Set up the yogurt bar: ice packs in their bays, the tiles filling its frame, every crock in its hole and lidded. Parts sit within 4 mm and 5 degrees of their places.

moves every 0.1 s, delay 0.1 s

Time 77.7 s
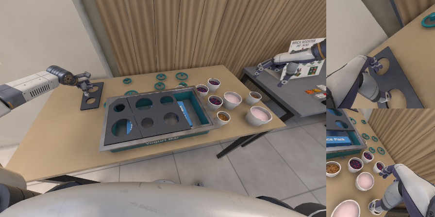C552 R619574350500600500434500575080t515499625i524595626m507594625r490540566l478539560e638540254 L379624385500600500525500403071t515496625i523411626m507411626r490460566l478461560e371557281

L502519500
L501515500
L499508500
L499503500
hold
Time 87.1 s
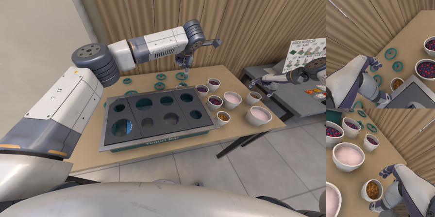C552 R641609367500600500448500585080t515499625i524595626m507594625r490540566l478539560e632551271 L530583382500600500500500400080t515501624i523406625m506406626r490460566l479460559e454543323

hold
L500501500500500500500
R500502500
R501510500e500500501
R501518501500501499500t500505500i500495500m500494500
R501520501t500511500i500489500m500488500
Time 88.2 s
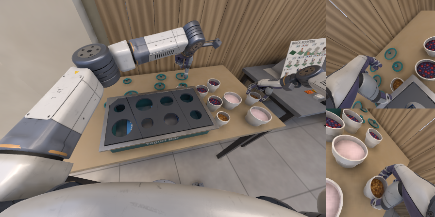C552 R642617367501600500448500586061t515509625i524586626m507585625r490540565l479539558e632554272 L531584382500600500500500400080t515501624i523406625m506406626r490460566l479460559e454543323

Rr500500497
Rt501523497i499487499m500487498r500500497l500500498
R500498500r500500497l500500498
R499486500r500500497l500500498
R497471499500499500500
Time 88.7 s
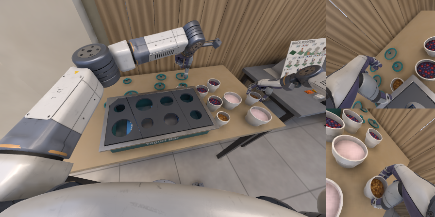C552 R641616367501600500449500586059t515510625i523584626m506583625r490540560l479540554e632553271 L530584382500600500500500400080t515501624i523406625m506406626r490460566l479460559e454543323

R488458495500498500500i499489499r500501497l500501498
R476454490500496500500e508479483
R464459485500495500500
R456467482499494500500r499501499l500501498
R451478480499493500500
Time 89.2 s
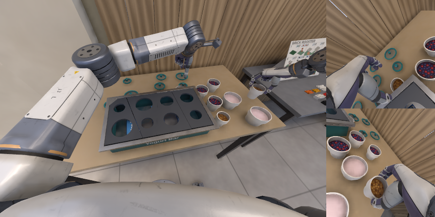C552 R630597362501600500444500583059t515510625i523584626m506583625r490541557l479541552e635545265 L531583382500600500500500400080t515501624i523406625m506406626r490460566l479460559e454543323

R448484479500492501500
R446490478500491501500r500502499
R445492478500491501500e503496489
R445495478500492500500e501494495
R445496478500492500500
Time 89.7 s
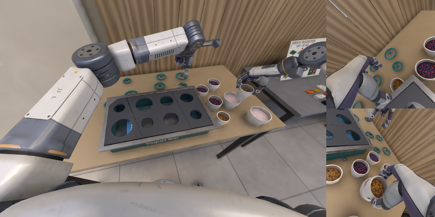C552 R600590350501600501431500573059t515510625i523584626m506583625r490543556l478541551e638542256 L530583382500600500500500400080t515501624i523406625m506406626r490460566l479460559e454543323

R445496478499492501500
R446496478499492501500
R445497478500491500500
R445498478500491500500e496492510
R445498478500492501500e494489513
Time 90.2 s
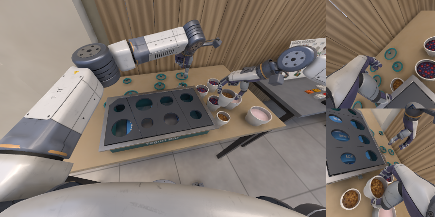C552 R572588339501600501421501562059t515510625i523584626m506583625r490543556l478541551e637541258 L531583382500600500500500400080t515501624i523406625m506406626r490460566l479460559e454543323

R445498478500492501500
R445500478500492500500
R449502479500492500500
R458505483500493501500
R472507489500496501500
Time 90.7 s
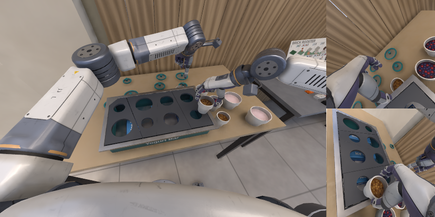C552 R546589329501600501414501550059t515510625i523584626m506583625r490543556l478541551e632536268 L531583382500600500500500400080t515501624i523406625m506406626r490460566l479460559e454543323

R486505494
R496502498500499500500
R500500500t500523497
hold
R500501500
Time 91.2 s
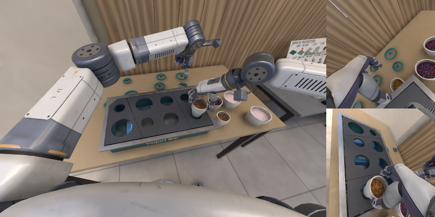C552 R542590327501600501413500549059t514510625i523584626m506583625r490543556l478541551e631536271 L531583382500600500500500400080t515501624i523406625m506406626r490460566l479460559e454543323

R500507500
R500515501e499502502
R500521501e499503503
R500523501
R500522499
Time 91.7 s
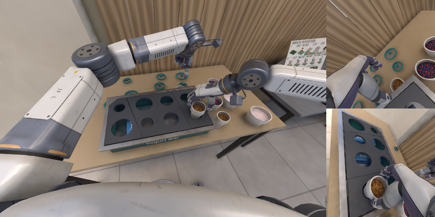C552 R542598328501600501413500549059t514510625i523584625m506583625r490543556l478541551e631538272 L531583382500600500500500400080t515501624i523406625m506406626r490460566l479460559e454543323

R500518499t501518498i499491500m501491499
R500512500t500506500i500497500m500497500
R500507500t500499500i500501500m500501500
R500503500t500497500i500503500m500503500
Rt500496500i500505500m500505500
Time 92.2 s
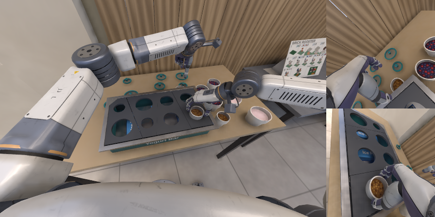C552 R542604327501600501413500549064t514507625i524586626m506585626r490543556l478541551e631540272 L531583382500600500500500400080t515501624i523406625m506406626r490460566l479460559e454543323

hold
Rm500503500r500499502l500499501
Rt501499500r500496504l501498505
R500500500t501499500r500499505l500499504
R500498500t501497500i500503500m500503500r500499503l500499503 L498500499
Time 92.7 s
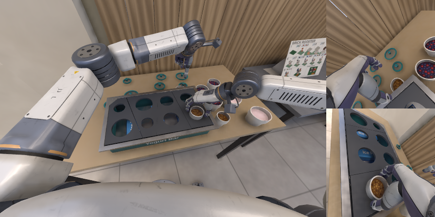C552 R542604327501600501413500549071t514504625i524590626m506590626r490541559l478540554e631540273 L531583382500600500500500400080t515501624i523406625m506406626r490460566l479460559e454543323

R500488500r500501504l501499504 L488498495
R501477501500501500500t500493500i500506500m500507500l501499504 L476497490e470497501
R503473503500503500500t500489499i500508500m500510499r500501503 L463495484e456496500
R508478506499506500500i500507500m500509500r500500502 L454494479e450495498
R518487515499512500500i500505500m500505500l500500501 L450494478e445496494
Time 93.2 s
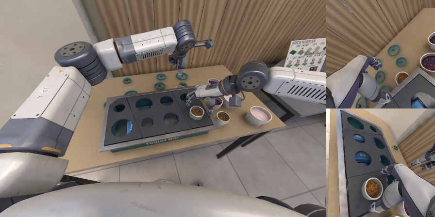C552 R543595329501600501415500552093t515493624i524600626m506601625r490542564l479539559e632538270 L517582376500600501500501400080t515501624i523406625m506406626r490460566l479460559e438542323

R528498524500519500500r500499501 L450494478
R535509529500524500500 L450494478
R539515532500527500500r500499501e504503493 L450493478
R539520533500528500500e502503497 L449493478
R538521533500527500500e501505500 L449493478
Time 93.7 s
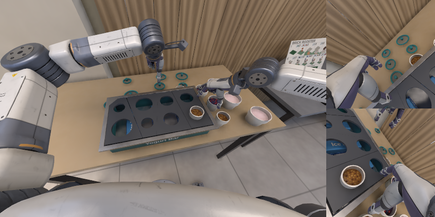C552 R561599343500600500443500582095t515491624i524601626m506602625r490540566l479539560e633539267 L491578365500600501500501400080t515501624i523406625m506406626r490460566l479460559e411541316

R537523531500526500500e499507504 L450494478
R536522529500525500500e497505507 L451494478
R530519524501521499500 L451494478
R520512517501514499500 L453495479
R509506509500507499500 L462495483
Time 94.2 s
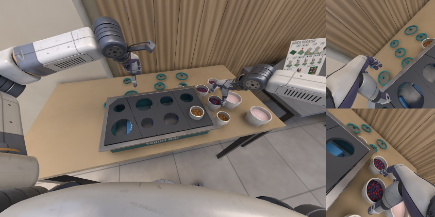C552 R577608356500600500478500598095t515491624i524601626m506602625r490540566l479539560e633541269 L466575354500600501500501400080t515501624i523406625m506406626r490460566l479460559e388542301

R503502503 L473497488
L488499495
L496500499
hold
hold
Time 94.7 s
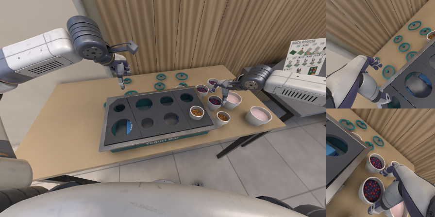C552 R578609357500600499481501598095t515491624i524601626m506602625r490540566l479539560e632541269 L459575351500600500500500400080t515501624i523406625m506406626r490460566l479460559e382543296

R500510500501500500500
R500519500t500507501i500497500m500495500
R500522500t500513501i500491500m500489500
R500516501t500511500i500493499m500488500
R499510500t500500499i500496498m500495500
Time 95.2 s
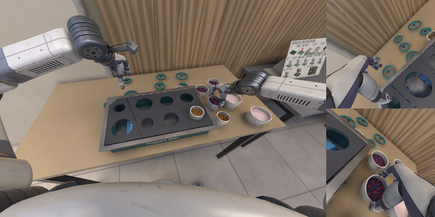C552 R578616357500600500481500598078t515500624i524594626m506593625r490540566l479539560e632544270 L459575351500600500500500400080t515501624i523406625m506406626r490460566l479460559e382543296

Rt500501500i500505499m500500499
Rt501511501i500501501m500497500r500500499l500501499
Rt501521501i500495502m500492500r500500497l501500497
Rt501525500i499490502m500488500l501501497
Rt500522500i499491501m500486499r500500497
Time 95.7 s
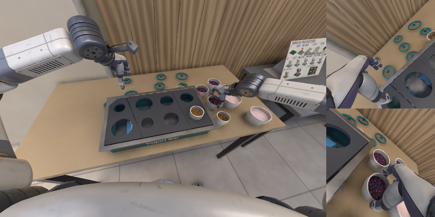C552 R578617357500600500481500598076t515503625i524595626m506594625r490540563l479539557e632545271 L459574351500600500500500400080t515501624i523406625m506406626r490460566l479460559e382543296

R500498501t500523499i499490501m500485499r500500497l501500498 L500500500
R500488501r500500497l500500498
R500474500r500500497l500500498
R496458499r500500497l500500498e502484493
R491450499e499481497
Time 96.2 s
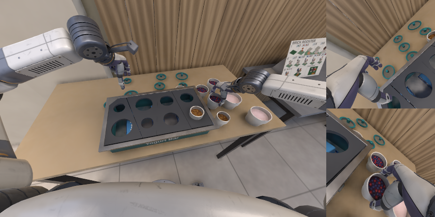C552 R577610357500600500481500598076t515503625i524594626m506593625r490540560l479540554e632543270 L459575351500600500500500400080t515501624i523406625m506406626r490460566l479460559e382543296

R482449500r500501498l500501498e496480502
R474454500e492479508
R463466499
R455476498r499501499l500501499
R449488498
